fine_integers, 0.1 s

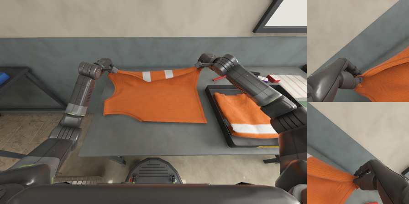R 663 -290 172, 44 0 -90, 90 -1 44, 0, tips 18 44 124, 23 60 128, 4 56 126, -13 48 122, -27 49 110. L 666 271 141, 44 0 -90, -90 0 -44, 0, tips 16 -42 124, 22 -57 127, 3 -54 126, -13 -47 121, -28 -49 110. Base. Head 0 50. Camera 95 0 559, 60 0 -80, 0 -100 0
66339,-29020,17199,19752,19649,4586,0,1770,4414,12432,2256,5990,12750,434,5625,12644,-1291,4774,12180,-2728,4908,10962,66606,27072,14116,-19683,19765,-4572,0,1641,-4193,12445,2244,-5658,12738,293,-5424,12624,-1263,-4715,12121,-2766,-4910,10967,0,0,0,18,8742

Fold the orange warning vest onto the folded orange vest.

68124,-28958,15439,19866,19761,4423,0,2221,8768,9580,1883,2738,11173,502,4009,11789,-1281,4817,12159,-2720,4905,10962,68487,27037,12478,-19793,19876,-4401,0,2245,-8680,9476,1838,-2366,11098,494,-3976,11807,-1254,-4776,12130,-2756,-4907,10967,16,0,0,27,8740
